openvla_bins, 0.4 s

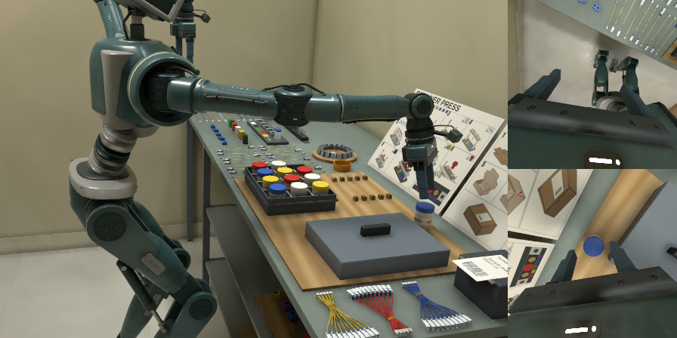R 426 51 1249, 19 96 21, -50 28 -82, 61. L -236 -375 1726, -4 94 34, 41 32 -85, 110. Base. Camera 566, 4 -94 -34

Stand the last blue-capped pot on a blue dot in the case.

128 130 129 128 128 128 142 128 128 128 128 128 128 255 128 128 128
